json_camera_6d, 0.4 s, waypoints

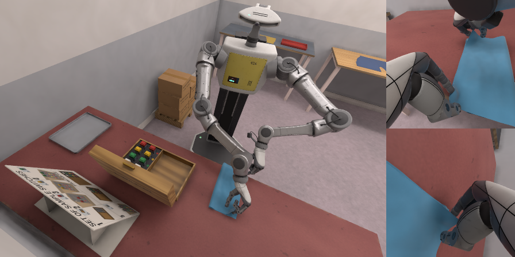R 175 369 808, -57 76 32, 71 65 -28, 11, tips 15 31 134, 16 71 136, 7 47 80, -11 43 71. L 286 228 963, -51 63 58, -18 -74 64, 11, tips 15 -31 134, 17 -70 136, 7 -47 80, -11 -44 71. Base. Camera 847, 10 -69 -71
{"right": {"position": [0.175, 0.369, 0.808], "rotation": [0.416, -0.065, 0.907, 0.706, 0.652, -0.277], "gripper": 0.011, "thumb": [0.015, 0.031, 0.134], "index": [0.016, 0.071, 0.136], "middle": [0.007, 0.047, 0.080], "ring": [-0.011, 0.043, 0.071]}, "left": {"position": [0.286, 0.228, 0.963], "rotation": [-0.839, -0.223, -0.497, -0.184, -0.743, 0.644], "gripper": 0.011, "thumb": [0.015, -0.031, 0.134], "index": [0.017, -0.070, 0.136], "middle": [0.007, -0.047, 0.080], "ring": [-0.011, -0.044, 0.071]}, "base": [0.000, 0.000, 0.000]}

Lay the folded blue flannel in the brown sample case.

{"right": {"position": [0.182, 0.348, 0.785], "rotation": [0.416, -0.063, 0.907, 0.700, 0.659, -0.275], "gripper": 0.010, "thumb": [0.015, 0.032, 0.134], "index": [0.016, 0.070, 0.136], "middle": [0.007, 0.047, 0.080], "ring": [-0.011, 0.043, 0.070]}, "left": {"position": [0.292, 0.207, 0.939], "rotation": [-0.839, -0.223, -0.497, -0.184, -0.743, 0.644], "gripper": 0.011, "thumb": [0.015, -0.032, 0.135], "index": [0.016, -0.069, 0.136], "middle": [0.007, -0.047, 0.080], "ring": [-0.011, -0.044, 0.071]}, "base": [0.000, 0.001, 0.000]}
